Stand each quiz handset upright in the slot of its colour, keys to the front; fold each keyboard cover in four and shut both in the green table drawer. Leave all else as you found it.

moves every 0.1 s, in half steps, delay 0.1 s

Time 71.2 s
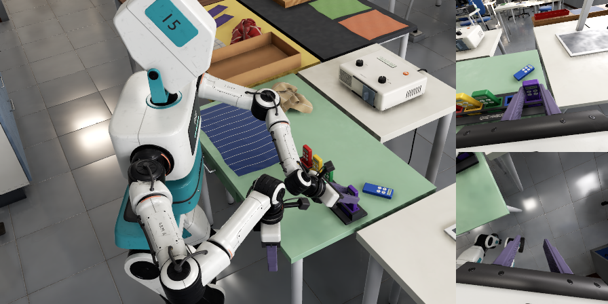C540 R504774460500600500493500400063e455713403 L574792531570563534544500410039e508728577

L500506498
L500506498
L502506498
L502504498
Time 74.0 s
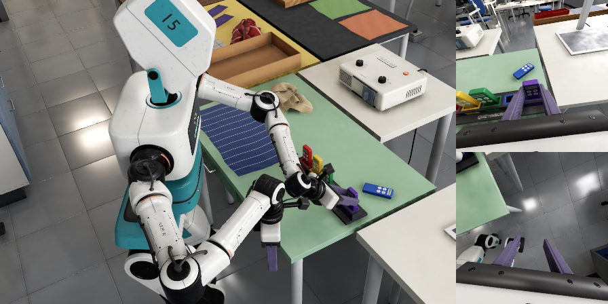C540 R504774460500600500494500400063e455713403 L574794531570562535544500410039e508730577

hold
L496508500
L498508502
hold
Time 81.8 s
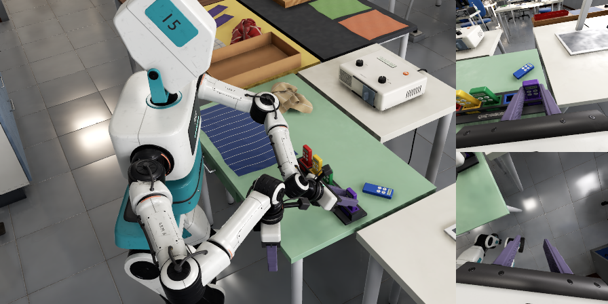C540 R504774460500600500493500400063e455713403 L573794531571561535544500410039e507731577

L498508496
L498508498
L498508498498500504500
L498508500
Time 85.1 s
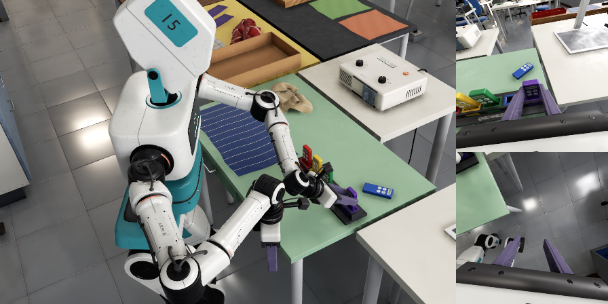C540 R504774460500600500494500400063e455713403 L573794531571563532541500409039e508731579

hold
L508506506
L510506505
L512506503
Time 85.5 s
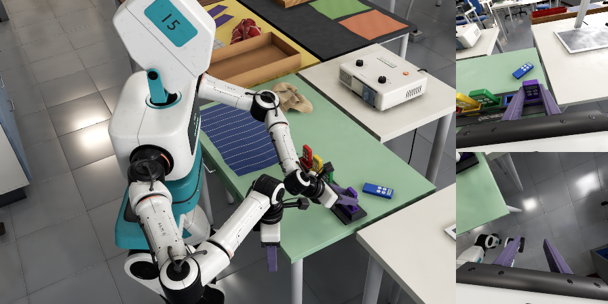C540 R504774460500600500493500400063e455713403 L573794531570564532542500409039e508731579

L514504503
L512504503502500498500
L506504506502496498500
L502504506500494496500
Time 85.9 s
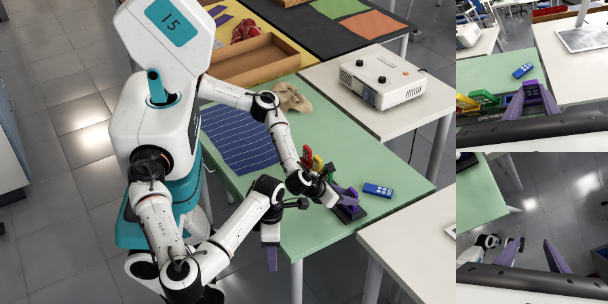C540 R504774460500600500493500400063e455713403 L574794531569564533543501410039e508731578

L498504508500492498500
L498504506
L498506506502496500500
L498506504502500500500
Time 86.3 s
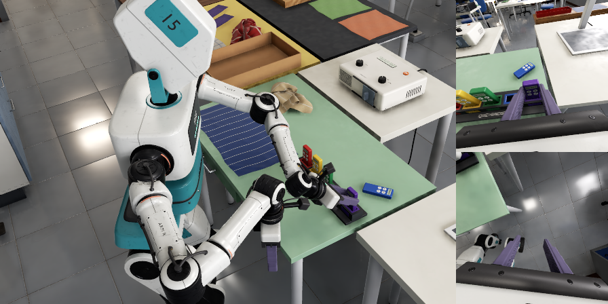C540 R504774460500600500493500400063e455713403 L573794531569563535546500411039e507731577

hold
L500506502500502502500
L500506502500502502500
L500506502500502502500
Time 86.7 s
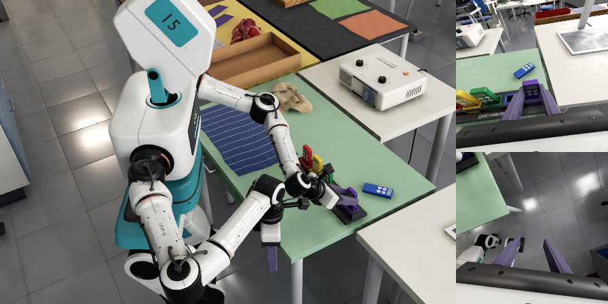C540 R504774460500600500494500400063e455713403 L573794531570563535545500411039e507731577

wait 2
L500508502
hold
L502506500
L502506498
L504506498
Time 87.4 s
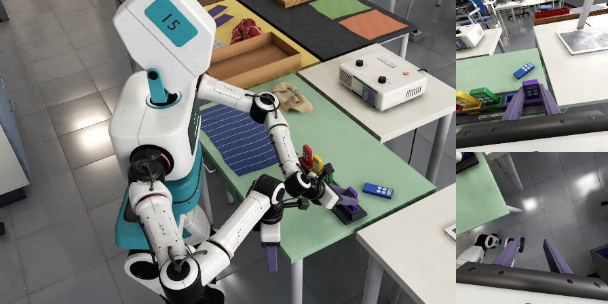C540 R504774460500600500494500400063e455713403 L573794531570563535544500410039e507731577

L502506498
L502506496
hold
hold
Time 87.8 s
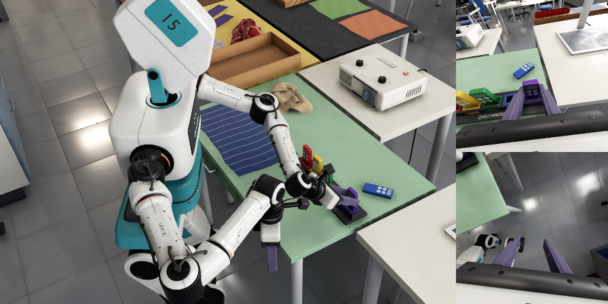C540 R504774460500600500494500400063e455713403 L574794531569563535545500411039e507731577

L502506492498502500500
L501506490
hold
L499506488
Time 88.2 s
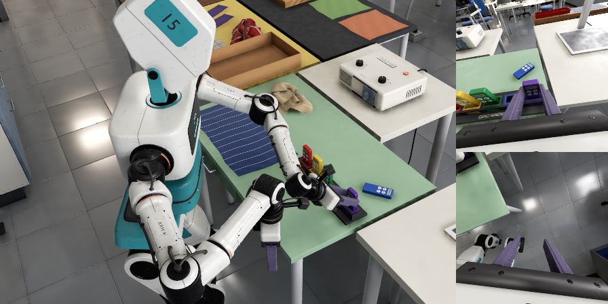C540 R504774460500600500494500400063e455713403 L574794531569562536545501411039e507731576

L499506490
L498506494496500500500
L496506496496498502500
L496506498496498502500
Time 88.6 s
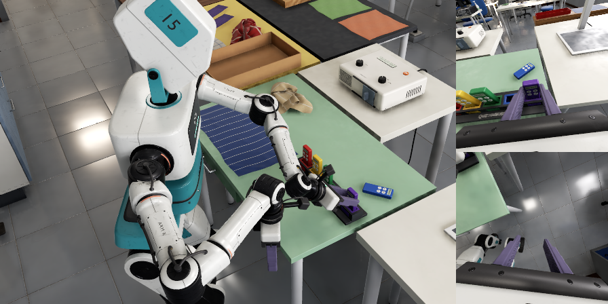C540 R504774460500600500493500400063e455713403 L573794531569562536546501411039e507732575

hold
hold
L500500500500500500500
hold
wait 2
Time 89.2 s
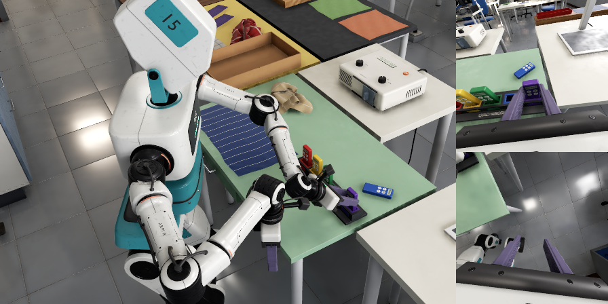C540 R504774460500600500493500400063e455713403 L573794531569562537547500412039e507732575

L500500500500500500513
hold
hold
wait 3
L486480493498500502500
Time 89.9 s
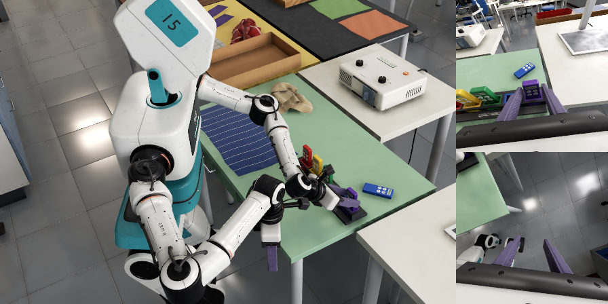C540 R504774460500600500493500400063e455713403 L573794531569562537547500412052e507732575

L471460486
L465452488
L462456502500502504500
L452468535499506518500
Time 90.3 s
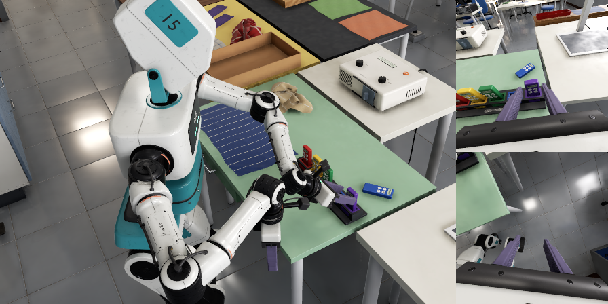C540 R504774460500600500493500400063e455713403 L568787529569563536546500411052e508729577

L442480568500510530500e520478597
L435488588498514536500e513480617
L432490594496514536500e501486624
L432492596496514536500e489490625
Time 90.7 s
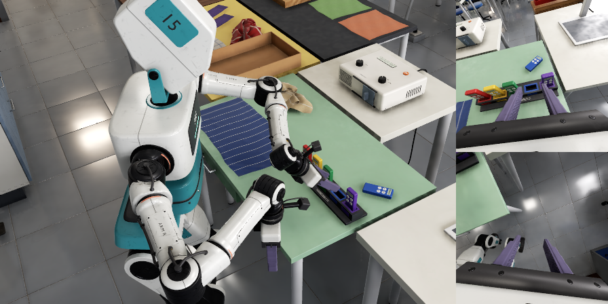C540 R504774460500600500493500400063e455713403 L556782541559575530538506408052e511725595

L432492596496516536500e481472623
L432490594494518536500e471460622
L430490594494518536500e459468617
L428490595494518536500e445480616
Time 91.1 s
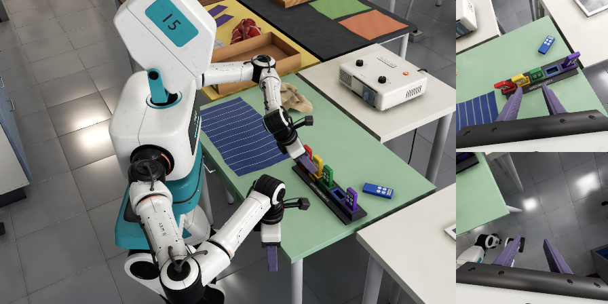C540 R504774460500600500493500400063e455713403 L541780561541589520524511403052e507719623

L430490594492518537500
L430490594490518535500
L428488595488520535500
L428488595486520533500
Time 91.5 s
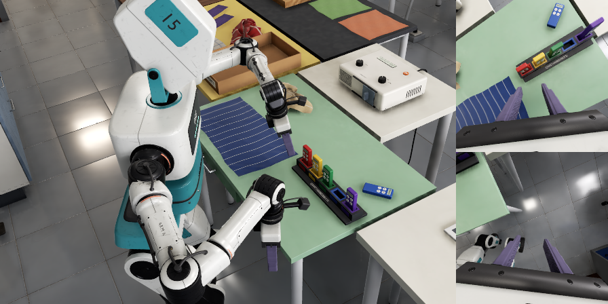C540 R504774460500600500493500400063e455712403 L526777582519598510507508401052e493716647

L433488588488518531500
L459492555493512520500
hold
hold
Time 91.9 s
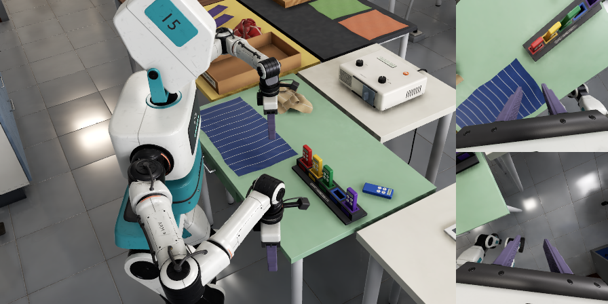C540 R504774460500600500493500400063e455712403 L513774599500600500493500400052e474713663

L500500500
hold
L500500500 B501500506
B503500516
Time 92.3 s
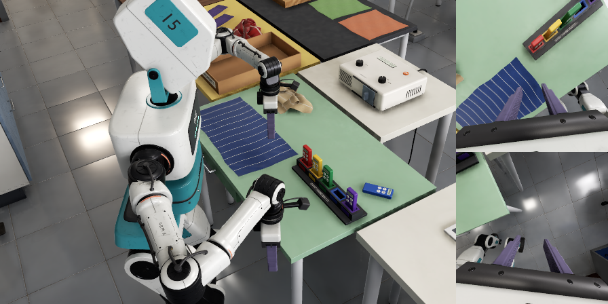C540 R504774460500600500493500400063e455712403 L513774599499600500493500400052e475713663

B506500527
R502500502 L500502502 B509500538
B511500548
B512501556
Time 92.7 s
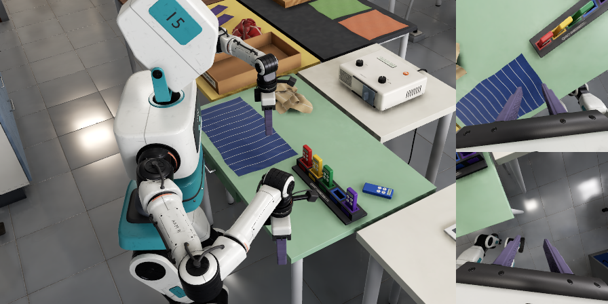C540 R512774466500600500501500400063e467712406 L510774606499600500501500400052e467713666

L498500502 B513501563
R500500502 B515501570
B516501574
B516501577
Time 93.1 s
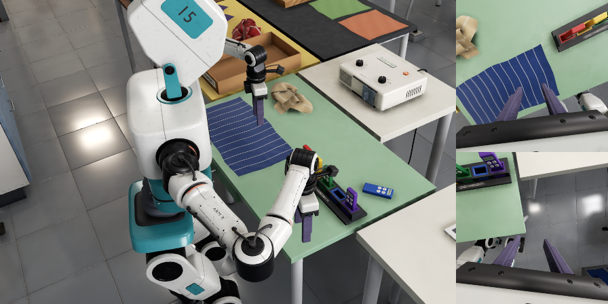C540 R529774485500600500520500402063e497712418 L501775622499600500520500402052e447713673

B516501578
B517501577
B517501575
B515501571
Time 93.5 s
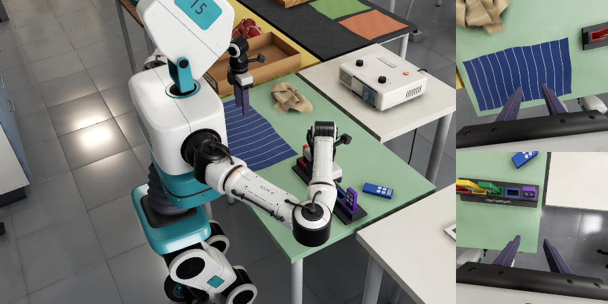C540 R546774513500600500542500409063e530713440 L486775639499600500542500409052e421713677

B514501566
B512501558
B511501550
B509501541
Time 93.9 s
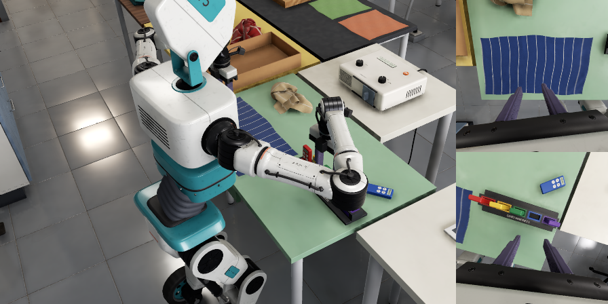C540 R554774539500600500560500420063e554713464 L470775651499600500560500420052e399713674

B506500531
L501500498 B504500519
R500500497 B502500508
R501500496 L503500500500500500500
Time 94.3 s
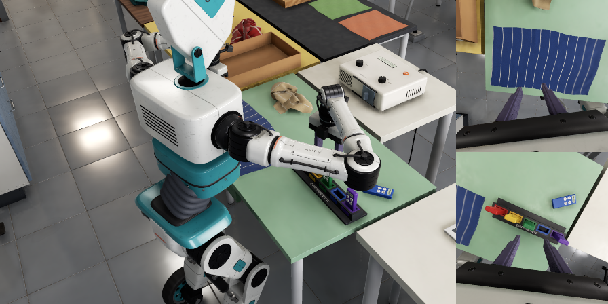C540 R556774553500600500567500426063e563713478 L462775655499600499567500426052e389713672

hold
hold
hold
R541520500503526508500
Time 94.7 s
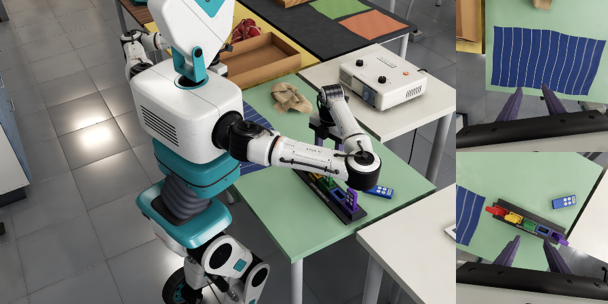C540 R556774552500600500567500426063e563712478 L462775655499600499567500426052e389713672

R582542500505554518500
R599552496504564522500
R599550496502564521500
R598548498499562521500
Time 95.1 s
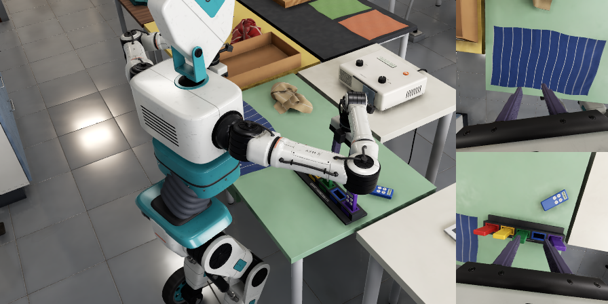C540 R570781552489599504541508409063e562714476 L462775655499600499567500426052e389713672

R598550498497562521500
R596548499495562523500
R592546501494558521500
R579540500492550520500
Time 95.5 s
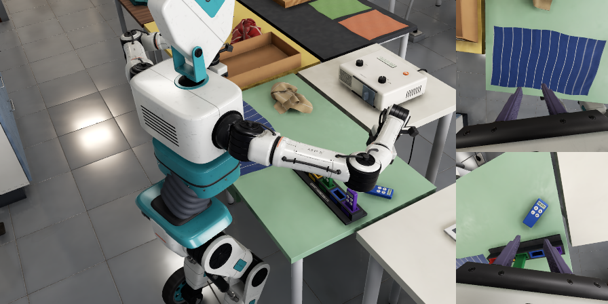C540 R588790551477597509500510400063e564719483 L462775656499600499567500426052e389713672

R569534499492544517500
R554526501493534513500
R531514502
R513506501499504499500
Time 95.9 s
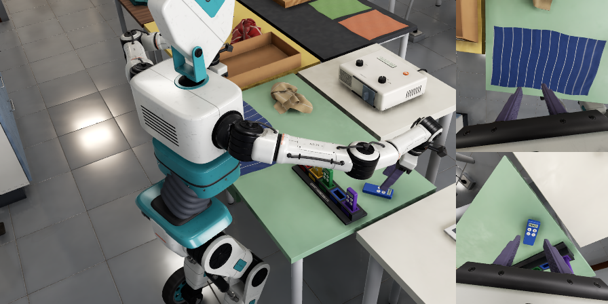C540 R606799551465593515461501408063e567724500 L462775656499600500567500426052e389713672

hold
hold
R500500500500500500500
hold
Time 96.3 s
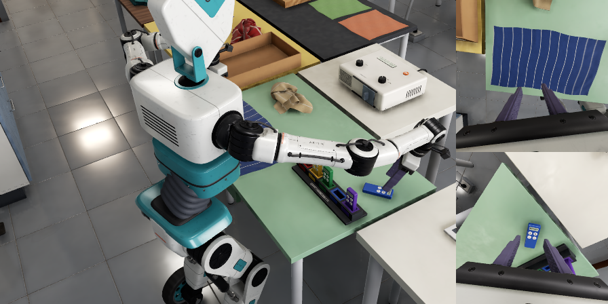C540 R607800551466593515460500408063e568724502 L462775656499600499567500426052e389713672

hold
R499522501500504500500
R499544501500506500500
R499548501500506500500
R499540501500506500490
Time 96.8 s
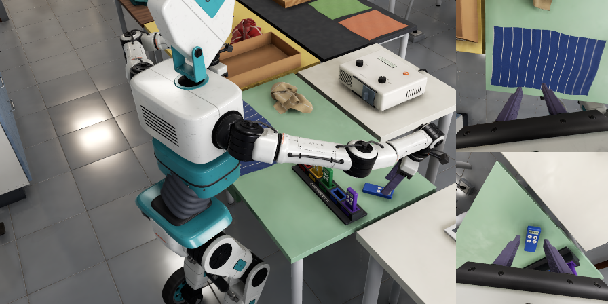C540 R607806551466593516457500410063e567726503 L462775656499600499567500426052e389713672

R499532501
R500524500
R500512500
R500504500
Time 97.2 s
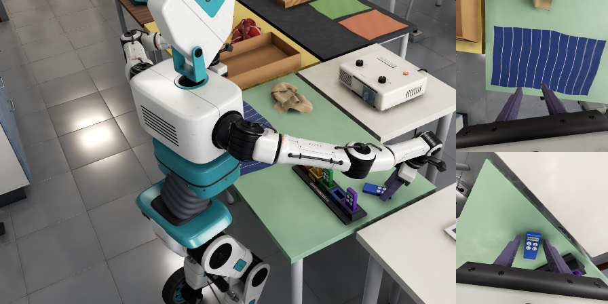C540 R607812551466593517455500411053e566729505 L462775656499600499567500426052e389713672

hold
R500500500500500500478
hold
hold
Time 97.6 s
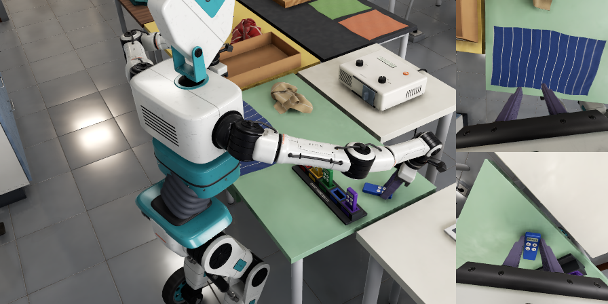C540 R607812551466593517455500411040e566729505 L462775656499600499567500426052e389713672

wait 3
R499466501
R496436504501498499500
R482430516507486490500
R466442531512474481500
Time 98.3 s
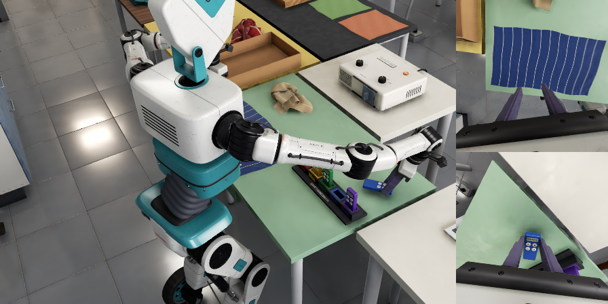C540 R607805552467593517456501410039e567726501 L462775656499600499567500426052e389713672

R452446543514464473500e493468434
R440446553518456465500
R432448559517452461500
R430448561513450460500
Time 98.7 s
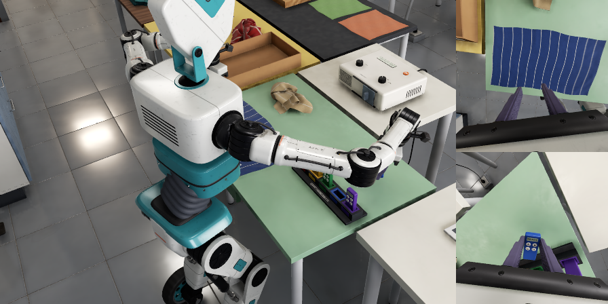C540 R597793561483596520482517403039e565720486 L462775656499600499567500426052e389713672

R432448562510450460500
R432448562507450460500
R430448561503450459500
R432448559498450458500
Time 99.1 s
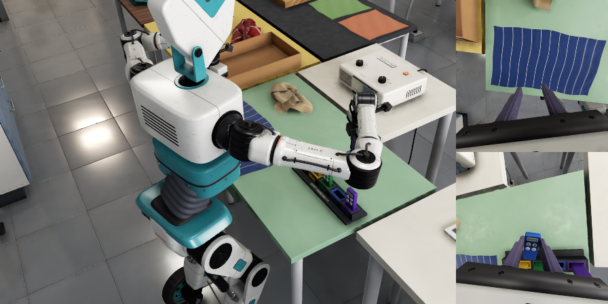C540 R582782574506597525525523406039e565717483 L462775656499600499567500426052e389713672

R433448558494450456500
R434446559493452455500e517480579
R454460541494468468500
R481484518
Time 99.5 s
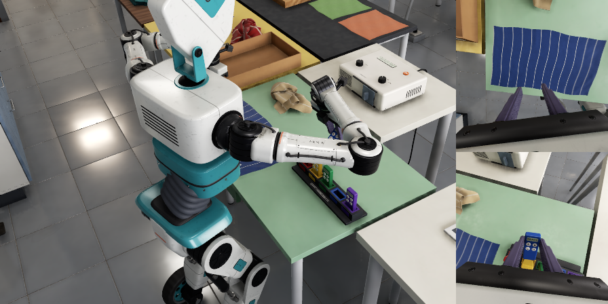C540 R568770587528592528563504422039e568714496 L462775655499600499567500426052e389713672

R499500501500498500500
hold
hold
hold
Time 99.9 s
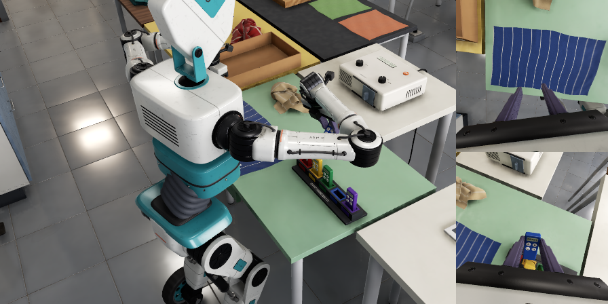C540 R565768589531590529567500426039e569713499 L462775655499600499567500426052e389713672

B500500499
B499500494
B498500487
B496500479
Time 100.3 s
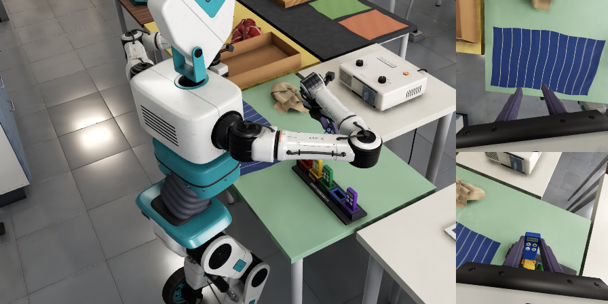C540 R566768587532591528566500425039e568713498 L463775655499600499566500425052e390713672

B495500470
L501500498 B494500462
R500500497 B493500455
B491501449
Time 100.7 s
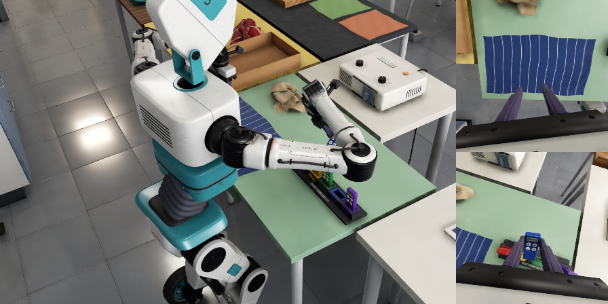C540 R568768574534591525559500419039e562713486 L472775651499600499559500419052e400713675

B490501443
L500500500 B489501437
B489500431
R501500498 B488500427
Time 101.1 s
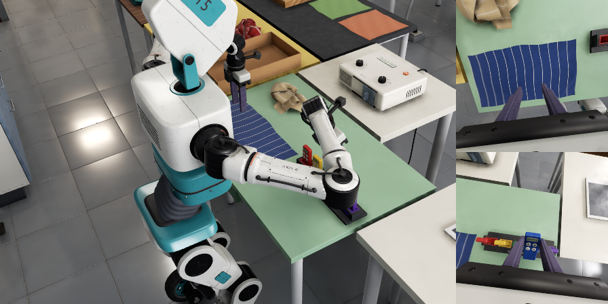C540 R567768548538590518543500410039e547713463 L487775641499600500543500410052e419713678

B487501424
B487501421
L500500500 B487501419
B486501418
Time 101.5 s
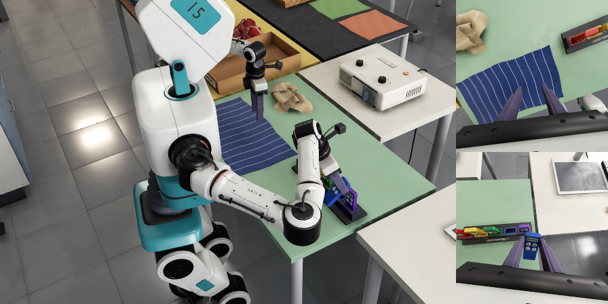C540 R560768515542590509521500402039e521713438 L504775624499600500521500402052e446713676

B486501418
R498498500 B486501418
B487501419
B487501422
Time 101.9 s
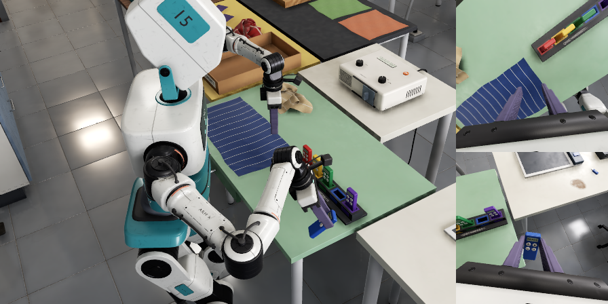C540 R544768483542591498496500400039e487713418 L517775603499600500496500400052e474713667

B488501425
B488501429
B489501434
B490501439
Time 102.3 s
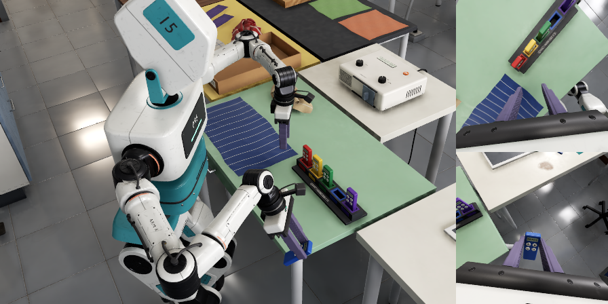C540 R523768458541590489474500404039e452713408 L524775581499600500474500404052e497713653

R501500502 B491500445
B492500451
B493500458
L501500502 B494500466
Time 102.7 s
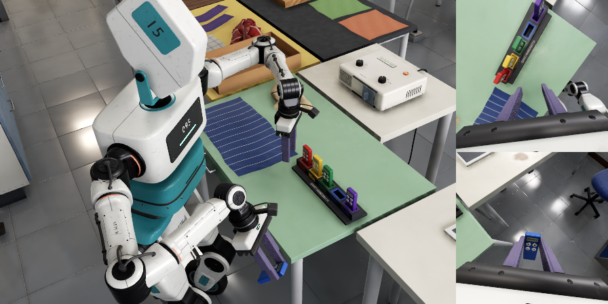C540 R505768444539590482458500409039e426713406 L526775565499600501458500409052e512713640

B495500474
R503500501 B497500482
L498500501 B499500490
L499500503 B498500496
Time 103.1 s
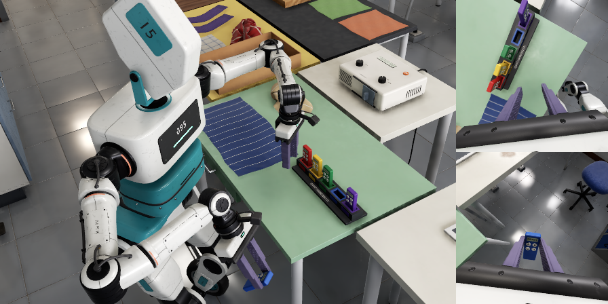C540 R496768439537590480452500412039e413713406 L526775558499600501452500412052e518713632

B493500499
B486500499
B478500498
B470500497
